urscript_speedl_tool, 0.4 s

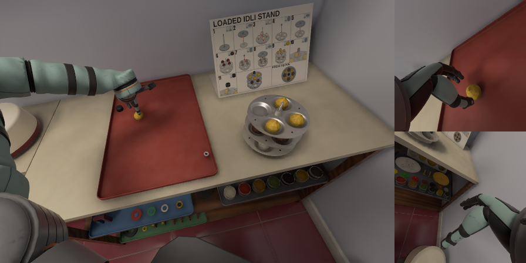R 455 433 -44, -8 100 -4, 38 7 92, 81, tips 13 -10 103, 18 89 104, 3 90 105. L -290 452 479, 0 100 0, 68 0 -73, 47, tips 12 -9 104, 20 -69 105, 5 -69 105. Base. Head 22 41. Camera 506, -6 79 61, 100 8 0

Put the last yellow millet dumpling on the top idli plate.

speedl(in_tool([0.000, 0.000, 0.000, 0.00, 0.00, 0.00]), a=5) # right
rq_move(0) # right
set_thumb([0.000, 0.000, 0.000]) # right
set_index([0.000, 0.000, 0.000]) # right
set_middle([0.000, 0.000, 0.000]) # right
speedl(in_tool([0.003, 0.003, 0.000, 0.00, 0.00, 0.00]), a=5) # left
rq_move(108) # left
set_thumb([0.000, 0.000, 0.000]) # left
set_index([0.000, 0.000, 0.000]) # left
set_middle([0.000, 0.000, 0.000]) # left
set_base([0.000, 0.000, 0.000])
set_head([0.00, 0.00])
